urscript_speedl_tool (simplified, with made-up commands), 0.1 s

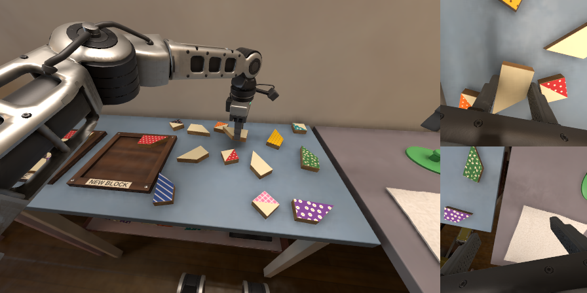R 413 135 227, 0 100 -1, 94 0 35, 110. L 64 301 405, 0 100 1, -27 1 -96, 45. Base. Head 6 42. Camera 358, 0 67 74, 100 0 0

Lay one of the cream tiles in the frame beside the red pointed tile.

right: speedl(in_tool([0.000, 0.000, 0.000, 0.00, 0.00, 0.00]), a=5)
right: rq_move(0)
left: speedl(in_tool([-0.240, 0.065, -0.038, 0.01, -0.01, -0.12]), a=5)
left: rq_move(173)
set_base([0.000, 0.000, 0.00])
set_head([0.00, 0.00])
